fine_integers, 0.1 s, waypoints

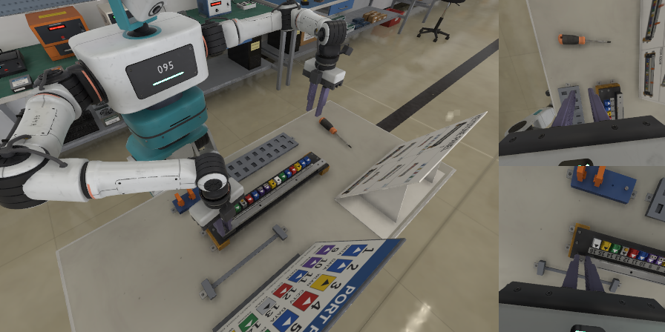R 498 -123 80, 0 0 -100, 0 100 0, 14. L 421 392 182, 0 0 -100, 99 -12 0, 32. Base. Camera 750 -260 679, -47 45 -76, 70 71 -1
49753,-12320,8010,23,-31414,-55,1392,42065,39176,18210,-23474,-20873,-13,3195,0,0,0

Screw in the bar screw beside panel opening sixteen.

49758,-12354,8035,7353,-30533,-53,0,42138,39086,18232,-23602,-20818,29,3195,-52,6,-1
